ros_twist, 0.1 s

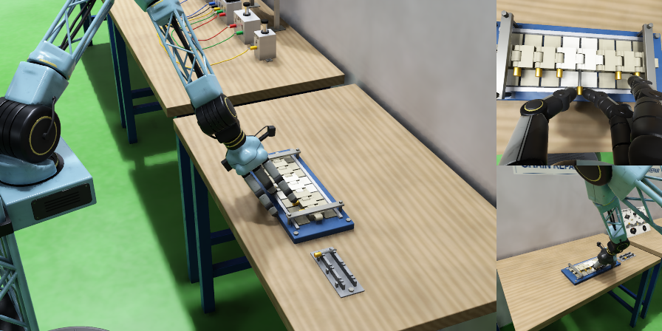R 638 -161 50, 47 -14 -87, -21 -98 4, 10, tips 0 -17 175, 30 95 177, 0 16 178, -30 95 177. Base. Camera -204 -1475 1138, 43 72 -55, 85 -52 -2

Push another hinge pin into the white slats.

twist: {linear: {x: 0.000, y: 0.000, z: 0.000}, angular: {x: 0.00, y: 0.00, z: 0.00}}
gripper: {position: 0.011}
thumb: {thumb_x: 0.000, thumb_y: -0.022, thumb_z: 0.005}
index: {index_x: 0.000, index_y: 0.000, index_z: 0.000}
middle: {middle_x: 0.000, middle_y: 0.022, middle_z: 0.001}
ring: {ring_x: 0.000, ring_y: 0.000, ring_z: 0.000}
cmd_vel: {linear: {x: 0.000, y: 0.000}, angular: {z: 0.00}}
